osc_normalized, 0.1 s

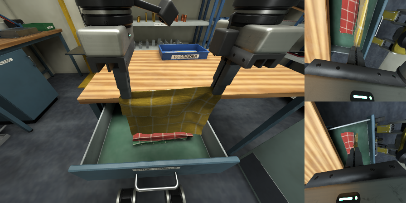R 309 -165 977, -1 0 -100, -100 -2 1, 3. L 306 46 977, -1 0 -100, -100 2 1, 3. Base. Head -3 43. Camera 123 -4 1115, 73 -4 -68, -5 -100 0

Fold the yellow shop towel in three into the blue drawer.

[0.000, 0.001, 0.002, 0.000, 0.000, 0.000, 0.95, 0.000, 0.000, 0.000, 0.000, 0.000, 0.000, 0.99, 0.000, 0.000, 0.000, 0.000, 0.000]
